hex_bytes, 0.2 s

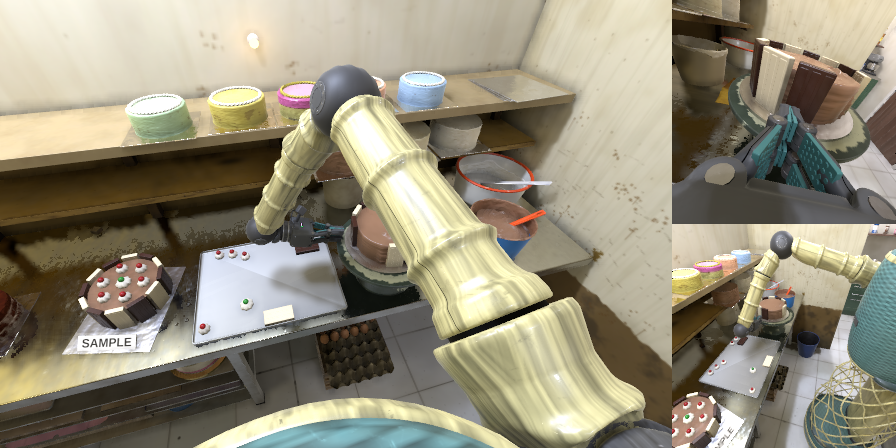R 4 648 642, 95 25 18, 18 0 -98, 0. Base. Camera 1641, 0 69 73, 100 0 0

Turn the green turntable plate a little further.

8047C080F7DA7FB810FFF800800800
